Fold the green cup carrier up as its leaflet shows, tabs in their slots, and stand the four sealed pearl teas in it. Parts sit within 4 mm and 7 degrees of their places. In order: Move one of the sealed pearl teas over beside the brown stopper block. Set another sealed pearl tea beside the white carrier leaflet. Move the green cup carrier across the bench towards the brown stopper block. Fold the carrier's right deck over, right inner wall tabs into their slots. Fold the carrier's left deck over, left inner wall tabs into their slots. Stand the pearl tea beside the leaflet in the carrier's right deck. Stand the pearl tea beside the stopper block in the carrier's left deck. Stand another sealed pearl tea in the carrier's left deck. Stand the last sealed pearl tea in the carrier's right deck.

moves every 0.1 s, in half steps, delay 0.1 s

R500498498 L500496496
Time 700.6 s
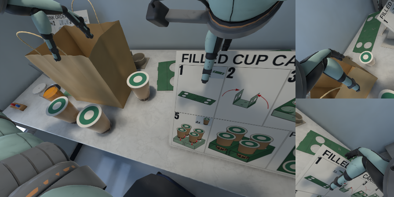C554 R528543301500600500555500583081t513490603i518589604m503589605e576490238 L449529318500600499445500417080t513510603i518411604m503410605e380531287 E535539

E491498
R502496496 E469493
E437485
E404478
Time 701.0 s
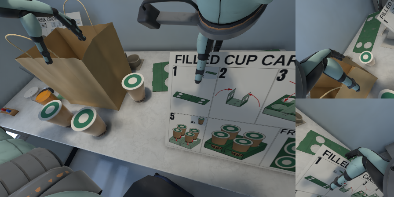C554 R525543302500600500552500585081t513490603i518589604m503589605e576490240 L446529316500600499448499414080t513510603i518411604m503410605e378531282 E532538

E378471
E362468
E358467
E368469
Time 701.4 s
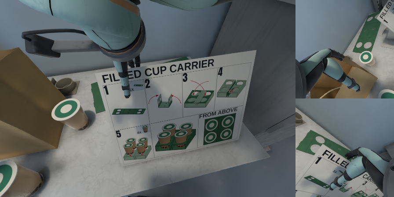C551 R484545302500600500502500600081t513490603i518589604m503589605e558491274 L408530274501600499498499400080t513510603i518411604m503410605e367532211 E501531

E390474
E422482
R501498497
hold
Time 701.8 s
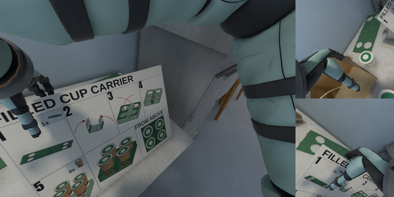C542 R453547286500600500459500591081t513490603i518589604m503589605e532494293 L396533229501600500541499409080t513510603i518411604m503410605e386535154 E474525

hold
hold
hold
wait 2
R502482498 L504478496
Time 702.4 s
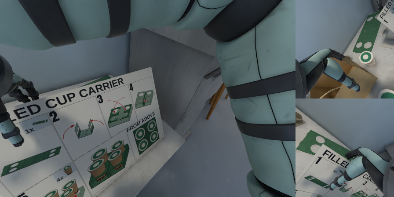C541 R451548284500600500456500590081t513490603i518589604m503589605e530494294 L396533225501600500544499410080t513510603i518411604m503410605e388535150 E472524

R502464498 L505454492
R504446500 L509426487
R504436500 L511410483
R504442500 L509422485e508452519
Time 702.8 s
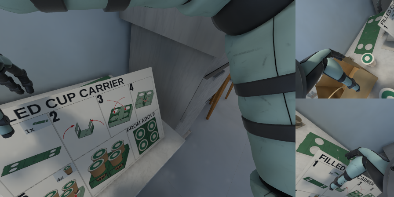C541 R451539284500600500456500590081t513490603i518589604m503589605e531492292 L397522223501600500544500410080t513510603i518411604m503410605e388531153 E472524

R504458498 L507444489e514456501
R502476498 L506470496e510474497
L504488498e504490498
hold
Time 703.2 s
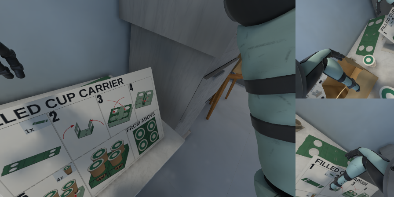C541 R451532284500600500456500590081t513490603i518589604m503589605e532488289 L398512222501600500544499410080t513510603i518411604m503410605e389522155 E472524

hold
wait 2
R504496498
R506494498
R506494498
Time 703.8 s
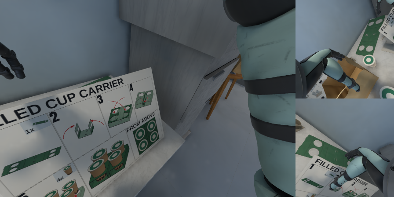C541 R451533284500600500456500590081t513490603i518589604m503589605e532488289 L398512222501600500544499410080t513510603i518411604m503410605e390522155 E472524

hold
hold
hold
B497502501
B490506503
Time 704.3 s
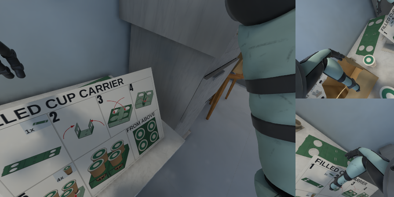C541 R452532284500600500456500590081t513490603i518589604m503589605e533488289 L398512222501600500544499410080t513510603i518411604m503410605e390522155 E472524

B482510505
B475514508
B468518510
B461522511
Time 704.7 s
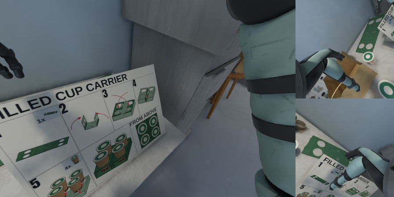C542 R452532284500600500456500590081t513490603i518589604m503589605e533488287 L398512221501600500544499410080t513510603i518411604m503410605e390522153 E472524

B455526513
B451528515
B447530516
B443532517
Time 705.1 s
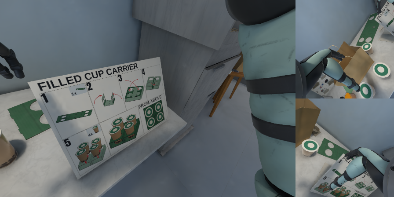C541 R452532284500600500456500590081t513490603i518589604m503589605e533488288 L398512221501600500544499410080t513510603i518411604m503410605e390522154 E472524

B441533518
B439533518
B439534518
B440534518
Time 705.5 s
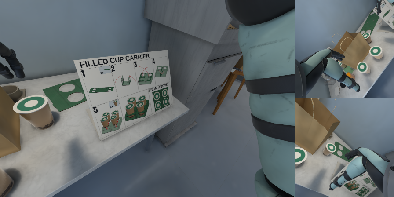C541 R452532284500600500456500590081t513490603i518589604m503589605e533488289 L398512221501600500544499410080t513510603i518411604m503410605e390522154 E472524

B443532517
B445530516
B449528516
B454526514
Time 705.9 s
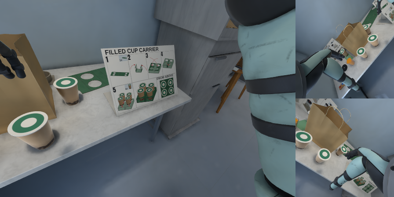C541 R452532285500600500456500590081t513490603i518589604m503589605e533488290 L398512222501600500544499410080t513510603i518411604m503410605e390522155 E472524

B460523512
B466520510
B472516508
B480511506
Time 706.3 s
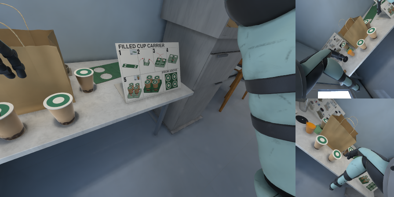C541 R452532285500600500456500590081t513490603i518589604m503589605e533489290 L398512222501600500544500410080t513510603i518411604m503410605e390522156 E472524

B488507504
B495503502
hold
hold
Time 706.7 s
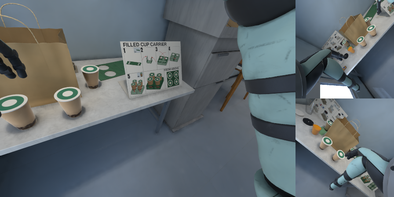C541 R452532285500600500456500590081t513490603i518589604m503589605e533489290 L398512222501600500544500410080t513510603i518411604m503410605e390522156 E472524

hold
hold
hold
hold
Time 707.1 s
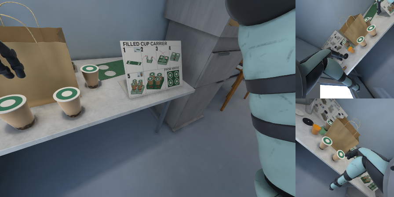C541 R452532284500600500456500590081t513490603i518589604m503589605e533488289 L398512222501600500544499410080t513510603i518411604m503410605e390522154 E472524

hold
E502500
E519499
E548497
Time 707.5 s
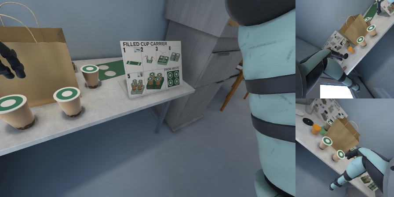C541 R452532284500600500456500590081t513490603i518589604m503589605e533488289 L398512222501600500544499410080t513510603i518411604m503410605e390522155 E472524

E580495
E600493
E600493
E579495
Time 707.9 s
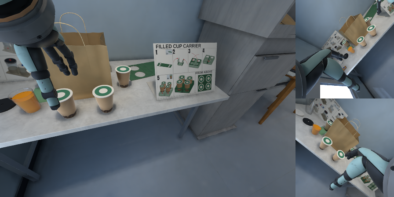C542 R469532295500600500481500598081t513490603i518589604m503589605e549488278 L401512249501600500519499402080t513510603i518411604m503410605e375522187 E488523

hold
hold
hold
hold
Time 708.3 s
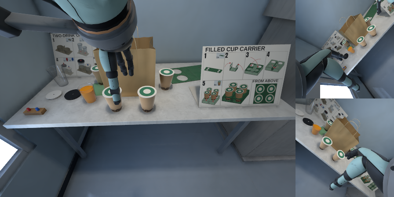C542 R488532300500600500507500600081t513490603i518589604m503589605e561488264 L410512273501600499494499400080t513510603i518411604m503410605e370522219 E504522

hold
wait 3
R500500496498498500500
R494506494496492502500
R488514491494486506500e502506506
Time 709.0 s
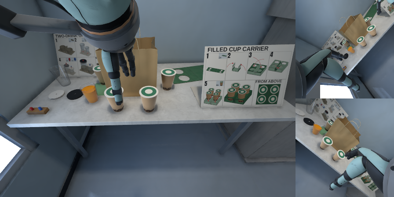C542 R488533300500600499506501600081t513490603i518589604m503589605e561488264 L411512273501600499493499400080t513510603i518411604m503410605e370522220 E504522

R481520489490482509500e504506506
R475526483487478513500e505512512
R469532478483474517500e507514514
R462534470479470523500e509518516
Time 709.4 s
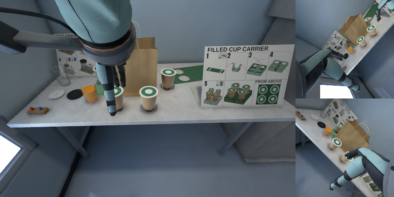C542 R483538297494599489491510599081t513490603i518589604m503589605e562490265 L411512273501600499493499400080t513510603i518411604m503410605e370522220 E504522

R454532462475468529500e513520517
R450528457474466535500e513524519
R445518451472468543500e517526521
R443508449471474554500e519530523
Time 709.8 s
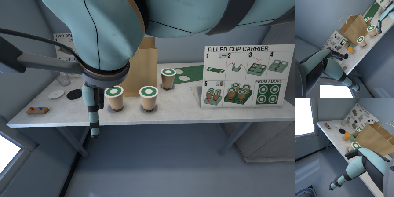C542 R472545287478592467463523590081t513490603i518589604m503590605e564493268 L411512273501600499493499400080t513510603i518411604m503410605e370522220 E504522

R443494451469480560500e519530521
R446480457467486566500e519536523
R452466470468496570500e521538523
R461454490466508574500e523538523
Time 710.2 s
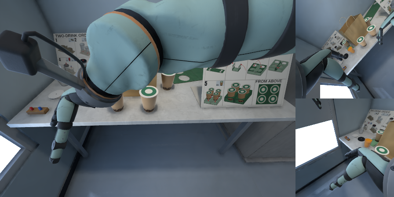C542 R458543276449565443441523578081t513490603i518589604m503590605e567498272 L411512273501600499493499400080t513510603i518411604m503410605e370522220 E504522

R475446513468520574500e523538521
R490446539470534572500
R509456562471546566500
R530468581475556557500e523540517
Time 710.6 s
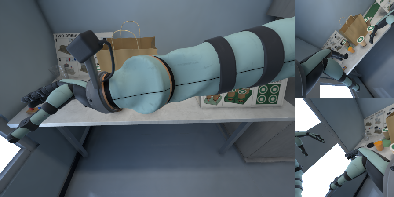C542 R452530282417515446447513584081t513490603i518589604m503590605e571506276 L411512273501600499493500400080t513510603i518411604m503410605e370522220 E504522

R549488594479564549500e521546519
R567510601480570537500e519544515
R583530598481574525500e519542513
R597548589483578513500e517542513
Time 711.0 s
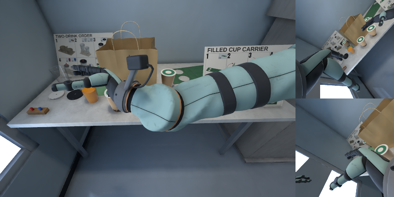C542 R463529305402480491487518598081t513490603i518589604m503590605e576513279 L411512273501600499493499400080t513510603i518411604m503410605e370522220 E504522

R604560575486576503500
R607568557488572491500
R606568539489566483500
R601568523491560474500e512534507
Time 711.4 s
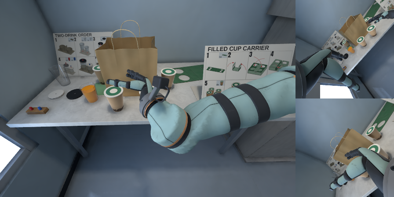C542 R485543322412484545540526588081t513490603i518589604m503590605e580520281 L411512273501600499493499400080t513510603i518411604m503410605e370522220 E504522

R595562511490552470500e510534505
R584554502490544468500e508528504
R574544494492538468500e506524504
R562538489494530470500e506522504
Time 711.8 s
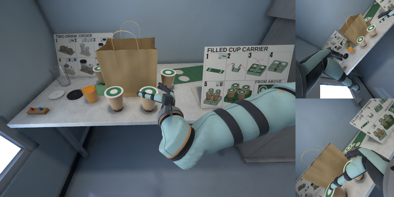C542 R505558327432505573573517566081t513490603i518589604m503590605e583527282 L410512274501600499493499400080t513510603i518411604m503410605e369523220 E504522

R550528489495524472500e504518504
R540522490495518476500e504514502
R530516490495512480500e504512502
R520508491497508486500
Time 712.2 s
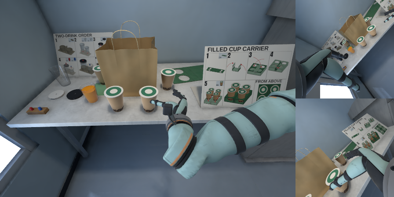C542 R515564325447519582584504554081t513490603i518589604m503590605e585531282 L410512273501600499493499400080t513510603i518411604m503410605e369523220 E504522

R512504493
R506498498500502498500
hold
R500496496
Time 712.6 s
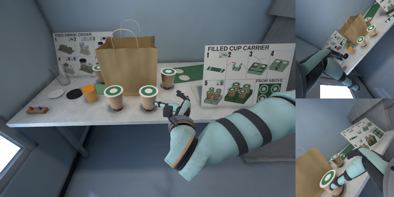C542 R517565325450523584586500551081t513490603i518589604m503590605e585531282 L410512273501600499493499400080t513510603i518411604m503410605e370522220 E504522

hold
hold
L502498498
L498500500500502502500
L496502504500502506500
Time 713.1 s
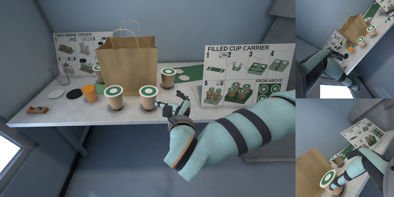C542 R517565325450523584586500551081t513490603i518589604m503590605e585531282 L410512273501600499493499400080t513510603i518411604m503410605e369522220 E504522

L494506508502504508500
L491510511503506510500
L487514513501506514500
L485518517501508516500e496510508
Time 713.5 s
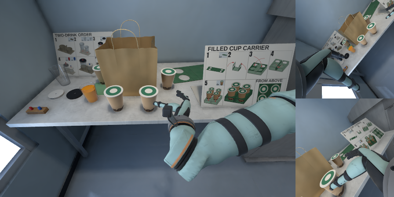C542 R517565325450523584586500551081t513490603i518589604m503590605e585531282 L408514275495600500490500401080t513510603i518411604m503410605e369523219 E504522

L483522521501510518500e496512508
L481526523501512520500e496514506
L479530527501514524500e496518508
L477532529501516526500e497518510
